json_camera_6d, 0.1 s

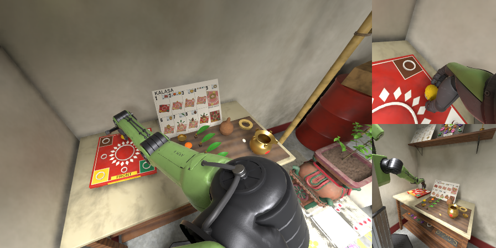R -361 66 851, 1 71 70, -61 -55 56, 47, tips 15 16 124, 24 78 125, 6 78 126, -10 40 66. Base. Head -50 45. Camera 1471, 0 -71 -71
{"arm": {"position": [-0.361, 0.066, 0.851], "rotation": [-0.790, 0.434, -0.433, -0.613, -0.553, 0.564], "gripper": 0.047, "thumb": [0.015, 0.016, 0.124], "index": [0.024, 0.078, 0.125], "middle": [0.006, 0.078, 0.126], "ring": [-0.010, 0.040, 0.066]}, "base": [0.000, 0.000, 0.000], "head": [-0.872, 0.784]}

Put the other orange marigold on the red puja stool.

{"arm": {"position": [-0.361, 0.060, 0.846], "rotation": [-0.790, 0.434, -0.433, -0.613, -0.553, 0.565], "gripper": 0.049, "thumb": [0.015, 0.014, 0.124], "index": [0.024, 0.080, 0.125], "middle": [0.006, 0.080, 0.126], "ring": [-0.010, 0.040, 0.065]}, "base": [0.000, 0.000, 0.000], "head": [-0.872, 0.784]}
